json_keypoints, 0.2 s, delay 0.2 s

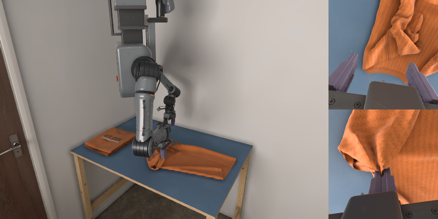R 156 -33 74, 1 0 -100, 71 70 0, 4. L 263 233 152, 0 0 -100, -71 -70 0, 91. Base. Camera -95 -1247 892, 20 91 -37, 98 -22 -1
{"right": {"points": [155.1, -33.1, 194.4, 147.4, -41.8, 74.4, 164.5, -25.0, 74.5]}, "left": {"points": [262.7, 232.8, 271.9, 223.3, 194.1, 151.9, 301.8, 272.0, 152.0]}, "base": [0.0, 0.0, 0.000]}

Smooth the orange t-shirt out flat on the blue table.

{"right": {"points": [151.7, -33.3, 197.4, 144.1, -41.7, 77.4, 160.5, -25.6, 77.5]}, "left": {"points": [262.9, 232.5, 271.9, 223.5, 193.8, 151.9, 302.0, 271.7, 152.0]}, "base": [0.1, 0.0, 0.000]}
